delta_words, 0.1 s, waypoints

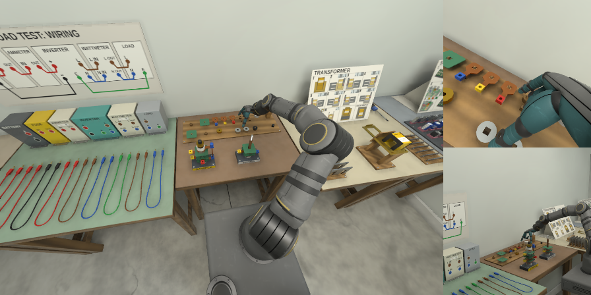R 108 543 617, -39 92 -7, -16 0 99, 58, tips 12 -8 104, 13 87 105, 5 37 63. Base. Head -10 52. Camera 613, 0 79 61, 100 0 0

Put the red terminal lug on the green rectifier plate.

R left 28 down 27 away 57 cw 1 open 1t500500500i500500500m500500499 B500500500
